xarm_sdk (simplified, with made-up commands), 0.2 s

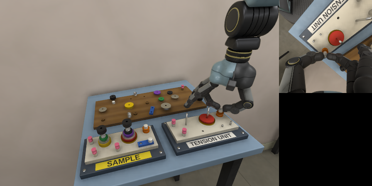R 426 -277 55, 6 1 -100, 97 22 6, 6, tips 0 -16 158, 30 106 171, 0 13 160, -30 105 171. Base. Camera 307 201 382, 64 -59 -50, -71 -70 -8
arm.set_servo_cartesian([426.0, -276.5, 54.5, 176.8, 0.3, 103.0])
arm.set_gripper_position(32)
arm.move_thumb(0.0, -16.1, 157.8)
arm.move_index(30.3, 105.6, 170.8)
arm.move_middle(0.0, 12.9, 160.2)
arm.move_ring(-30.3, 105.1, 170.6)
base.move(0.0, 0.0, 0.0)

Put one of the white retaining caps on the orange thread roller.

arm.set_servo_cartesian([424.6, -276.8, 59.3, 176.8, 0.3, 103.0])
arm.set_gripper_position(41)
arm.move_thumb(0.0, -17.1, 157.8)
arm.move_index(30.3, 105.5, 170.9)
arm.move_middle(0.0, 13.8, 160.2)
arm.move_ring(-30.3, 104.8, 170.8)
